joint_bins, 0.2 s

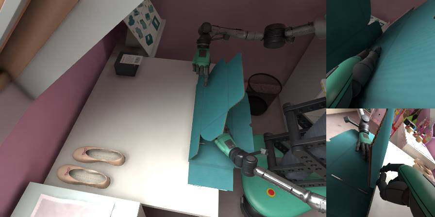R joints 51 26 -24 66 81 -92 -73, 552 -170 805, -8 15 -99, 2 99 15, 0, tips 33 78 95, 29 110 121, 5 40 64, -10 38 59, -22 38 54. L joints 15 43 -45 93 110 -17 -81, 446 87 647, 28 -37 -88, -50 73 -47, 27, tips 56 -104 74, 28 -141 100, 6 -150 105, -17 -143 101, -40 -124 84. Torso joints 218. Base. Camera 595 624 1539, 13 -61 -78, -98 -18 -2

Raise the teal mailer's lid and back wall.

112 133 127 148 119 140 151 0 128 128 128 128 128 128 128 128 128 128 128 128 128 128 128 126 123 132 122 131 124 120 32 127 128 128 128 128 128 128 128 128 128 127 127 128 128 128 128 128 128 128
